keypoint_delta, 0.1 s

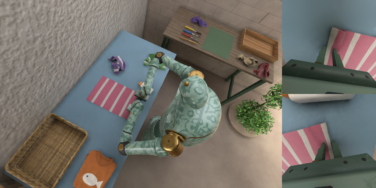R 116 1132 485, -15 99 7, 89 17 -42, 22. L 54 1131 355, -16 98 8, -89 -17 42, 22. Base. Camera 1148, 11 90 43, 99 -12 0

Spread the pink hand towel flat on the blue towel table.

R500501500504502499496500502 L499500500505502498496500502 B500500500
